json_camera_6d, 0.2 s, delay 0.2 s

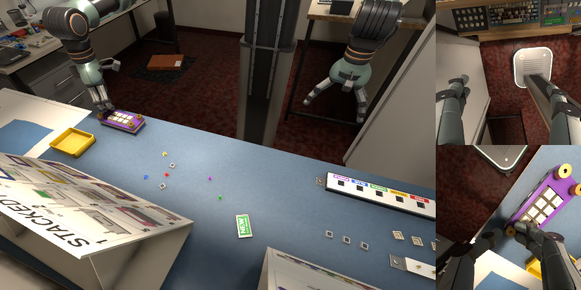R -352 -132 692, 3 67 74, 31 70 -64, 20, tips 0 -19 145, 12 18 146, -12 18 147. L 335 -108 631, 3 66 75, -87 -35 34, 126, tips 0 75 145, 12 -74 147, -12 -74 147. Base. Camera 471, -3 -67 -75
{"right": {"position": [-0.352, -0.132, 0.692], "rotation": [0.949, -0.255, 0.186, 0.313, 0.698, -0.644], "gripper": 0.020, "thumb": [0.000, -0.019, 0.145], "index": [0.012, 0.018, 0.146], "middle": [-0.012, 0.018, 0.147]}, "left": {"position": [0.335, -0.108, 0.631], "rotation": [-0.491, 0.664, -0.564, -0.870, -0.353, 0.343], "gripper": 0.126, "thumb": [0.000, 0.075, 0.145], "index": [0.012, -0.074, 0.147], "middle": [-0.012, -0.074, 0.147]}, "base": [0.000, 0.000, 0.000]}

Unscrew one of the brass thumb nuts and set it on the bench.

{"right": {"position": [-0.349, -0.132, 0.692], "rotation": [0.829, 0.398, -0.394, -0.559, 0.627, -0.542], "gripper": 0.020, "thumb": [0.000, -0.019, 0.145], "index": [0.012, 0.018, 0.146], "middle": [-0.012, 0.018, 0.147]}, "left": {"position": [0.334, -0.108, 0.631], "rotation": [-0.491, 0.664, -0.564, -0.870, -0.353, 0.344], "gripper": 0.126, "thumb": [0.000, 0.075, 0.145], "index": [0.012, -0.074, 0.147], "middle": [-0.012, -0.074, 0.147]}, "base": [0.000, 0.000, 0.000]}
